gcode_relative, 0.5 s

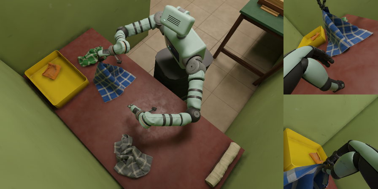R 653 -110 245, 43 -19 -88, 81 -36 47, 0, tips 15 31 104, 18 40 105, 4 35 103. L 566 278 140, -16 -24 -96, -51 85 -13, 46, tips 12 -10 105, 18 -68 106, 3 -69 105. Base. Camera 697 606 1178, -19 -36 -91, -90 44 1

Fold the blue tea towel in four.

T1 G91 G1 X0.7 Y-0.4 Z-2.0
T2 G91 G1 X-0.9 Y0.0 Z-17.4 A-0.2 B-0.4 C0.0 S45.9
